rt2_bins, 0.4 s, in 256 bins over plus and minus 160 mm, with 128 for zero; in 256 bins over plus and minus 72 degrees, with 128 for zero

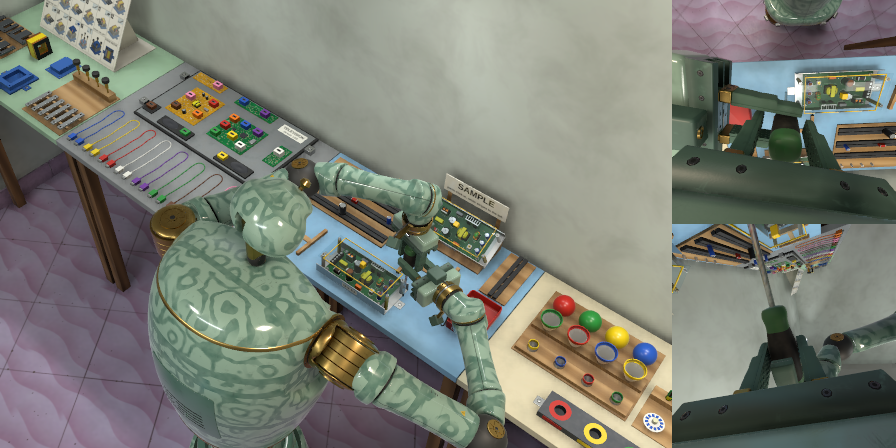R 454 -136 226, 26 96 -5, -97 26 -1, 33. L 453 -139 231, 1 1 -100, 26 97 1, 50. Base. Camera -539 -695 1602, 52 41 -75, 64 -77 2

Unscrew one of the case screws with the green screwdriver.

0 128 128 128 128 128 128 202 128 128 128 127 127 128 225 128 128 128
